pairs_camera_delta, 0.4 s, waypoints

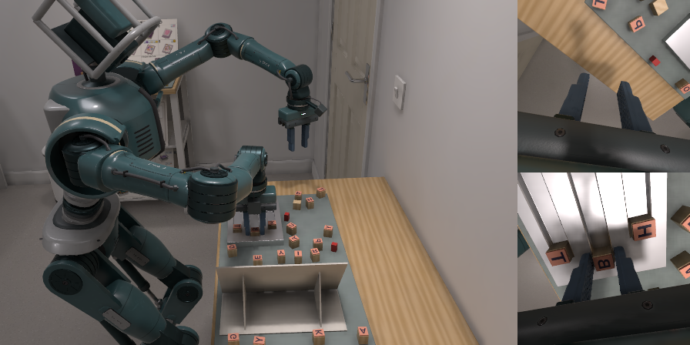R -10 150 1214, 3 88 48, 100 -4 2, 27. L 118 -83 1393, 3 88 48, -87 26 -42, 36. Base. Camera 751, -3 -88 -48

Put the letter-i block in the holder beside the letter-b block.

R: position x=+0 y=-7 z=-6 rotation rx=+0.0 ry=+1.3 rz=+0.7 grip=+4 | L: position x=+3 y=+4 z=-1 | base forward=+0 left=+0 turn_left=+0.0
